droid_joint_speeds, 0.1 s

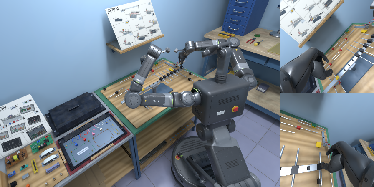R joints 126 16 -97 93 78 -84 85, 557 0 977, 0 0 -100, 99 -13 -1, 18, tips 19 25 125, 15 71 125, 7 44 74, -10 41 65, -21 39 59. L joints 144 80 -74 120 96 -106 45, 362 361 1122, 10 0 -99, -99 -10 -10, 15, tips 15 -26 124, 16 -68 125, 6 -44 74, -10 -40 66, -22 -40 60. Torso joints 167. Base. Camera -572 654 1739, 73 -17 -66, -28 -96 -6

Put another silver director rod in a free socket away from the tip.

[-0.07, 0.38, 0.06, 0.27, -0.05, 0.27, -0.47, 0.77, -0.021, -0.004, -0.006, 0.000, 0.000, 0.000, 0.000, 0.000, 0.000, 0.000, 0.000, 0.000, 0.000, 0.000, 0.000, 0.00, -0.01, 0.00, 0.00, 0.00, 0.00, 0.00, 0.85, 0.000, 0.000, 0.000, 0.000, 0.000, 0.000, 0.000, 0.000, 0.000, 0.000, 0.000, 0.000, 0.000, 0.000, 0.000, -0.001, 0.000, 0.000, 0.00]
